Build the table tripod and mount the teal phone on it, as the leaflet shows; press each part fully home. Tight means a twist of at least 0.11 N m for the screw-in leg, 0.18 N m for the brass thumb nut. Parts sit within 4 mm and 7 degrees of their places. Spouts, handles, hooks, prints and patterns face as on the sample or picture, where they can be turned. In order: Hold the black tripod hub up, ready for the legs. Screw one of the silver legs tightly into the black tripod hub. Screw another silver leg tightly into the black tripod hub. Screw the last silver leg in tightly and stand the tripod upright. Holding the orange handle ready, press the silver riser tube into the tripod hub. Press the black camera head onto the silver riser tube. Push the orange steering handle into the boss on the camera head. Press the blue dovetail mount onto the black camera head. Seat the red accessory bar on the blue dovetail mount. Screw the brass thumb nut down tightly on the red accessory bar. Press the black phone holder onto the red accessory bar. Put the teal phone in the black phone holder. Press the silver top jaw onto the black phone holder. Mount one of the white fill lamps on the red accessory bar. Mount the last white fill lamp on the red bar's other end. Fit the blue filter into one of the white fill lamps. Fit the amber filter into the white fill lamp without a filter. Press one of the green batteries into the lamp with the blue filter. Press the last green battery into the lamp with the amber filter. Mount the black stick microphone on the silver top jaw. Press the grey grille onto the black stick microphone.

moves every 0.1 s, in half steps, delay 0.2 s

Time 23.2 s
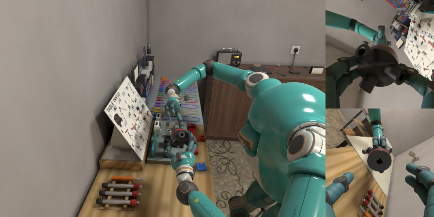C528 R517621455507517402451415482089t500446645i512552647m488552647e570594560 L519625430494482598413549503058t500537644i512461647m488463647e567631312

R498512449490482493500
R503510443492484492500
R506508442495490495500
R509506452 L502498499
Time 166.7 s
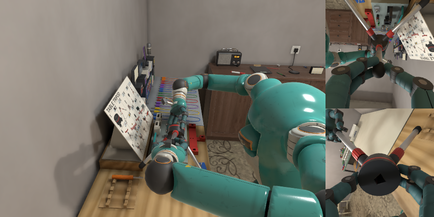C528 R517620437491544411452576543056t500461645i512535646m488534646e562612551 L510603392512535593401493516008t500514644i512491645m488486646e570573305

L502498499513536596500t500469481m500528485
L502498499513536596500
L502498499513536596500
L502498499513536596500
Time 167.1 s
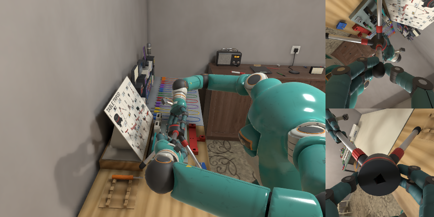C528 R517620437491544411452576543056t500461645i512535646m488534646e562612551 L510603392513535593437431535008t500514644i512491645m488486646e570574304

L502498499513536596500e504498499
L504498499515536596500
L504498499515536596500
L501500498513536596500
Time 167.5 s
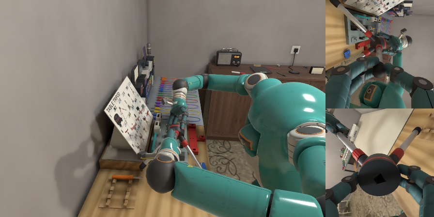C528 R517620437491544411452576543056t500461645i512535646m488534646e562612551 L510602392512535593507406535008t500514644i512491645m488486646e570575304

L501500498512534594500
L501500498510530580500
L501500498509524562500t500476487i500518492m500522490
L501500498506518542500t500491496i500506497m500508497
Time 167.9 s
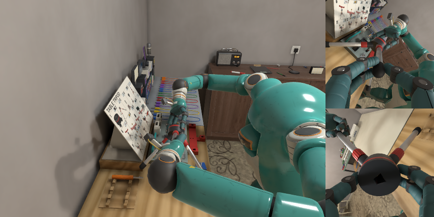C528 R517620437491544411452576543056t500461645i512535646m488534646e562612551 L511603392511535593572432517008t500514644i512491645m488486646e571576303

L501500498503510526500t500501500i500499500m500499500
L500500500502504514500t500502500i500498500m500498500
Lt500503500i500497500m500497500
L500500500500500494500t500503500i500497500m500496500
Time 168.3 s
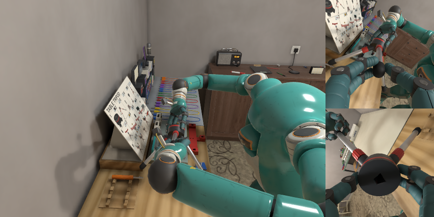C528 R517620437491545411452576543056t500461645i512535646m488534646e562612551 L511603391511535593589455506012t500516645i512489646m488485646e571578303

L499500498499496484500t500505500i500491500m500495500
L500500500497488466500i500490500m500495500
L500498500494480448500i500492500m500497500e502490501
L500498500490472428500t500501501i500497501m500499501
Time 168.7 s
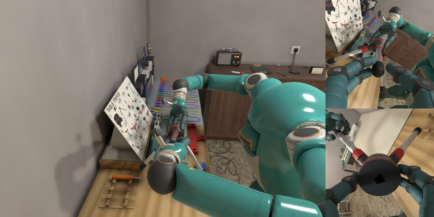C528 R517621437491545411452576543056t500461645i512535646m488534646e562611551 L511603391512534593585448508021t500520645i512484646m488480646e570578303

L498498501487466410500m500501500
L498500501487464402500m500501500
L498500501488462399500i500501500
L498500501488462399500e499486504
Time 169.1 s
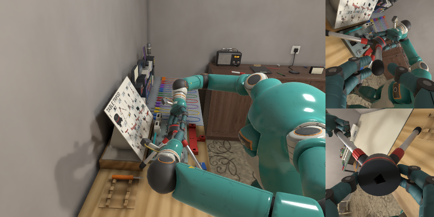C528 R517620437491545411452576543056t500461645i512535646m488534646e562611551 L510602391512535593541413527027t500522645i512478647m488479647e570576303

L498498501486462400500
L498498501486462400500
L500502500487462402500
L500502500489464401500
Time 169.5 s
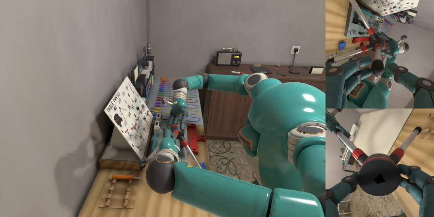C528 R517620437491545411452576543056t500461645i512535646m488534646e562611551 L510602392512535593464414537026t500522646i512479647m488479647e570574304

L500502500488464399500
L498502501486462400500
L499502498486462400500
L501502498488464399500e499488504
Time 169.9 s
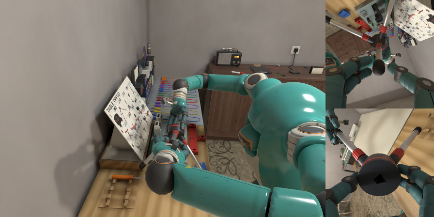C528 R517620437491545411452576543056t500461645i512535646m488534646e562611551 L510603392512534593409467524026t500522646i512479647m488479647e570573305

L501502498488462399500
L500500500486462400500
L502502499486464400500
L502502501488464399500
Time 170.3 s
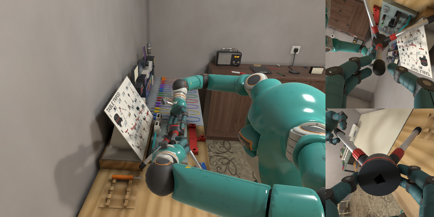C528 R517621437491545411452576543056t500461645i512535646m488534646e561612551 L510603391512534593408539497026t500522646i512479647m488479647e570572305

L502502499488462399500
L502500499487462402500e502490501
L502500499486464400500
L502500501488464399500
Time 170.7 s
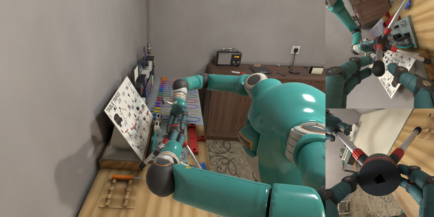C528 R517620437491545411452576543056t500461645i512535646m488534646e561612551 L510604391512534593462588472026t500522646i512479647m488479647e570571305

L502502499488462399500
L504498499486462400500e505486503
L504496499487464402500
L502496501489470418500
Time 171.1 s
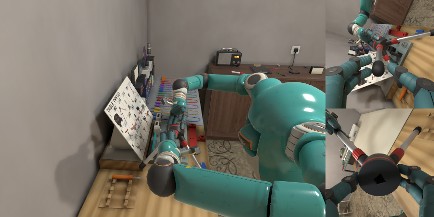C528 R517621437491545411452576543056t500461645i512535646m488534646e562611551 L510604391512534593539585464026t500522646i512479647m488479647e570569305

L500500500492476436500t500495500i500504500m500504500
L500500500494484458500i500505500m500505500
L500500500497490476500t500495500i500505500m500505500
L502500501499496490500t500495500i500505500m500505500
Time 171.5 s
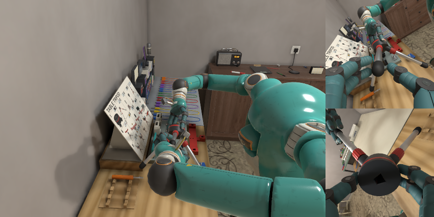C528 R517620437491545411452576543056t500461645i512535646m488534646e562611551 L511603391512535593584547472022t500520646i512480647m488480647e571567306

Lt500495500i500505500m500505500
L501500502t500497500i500505500m500501500
Lt500500499i500503500
Lt500486494i500510496m500511496
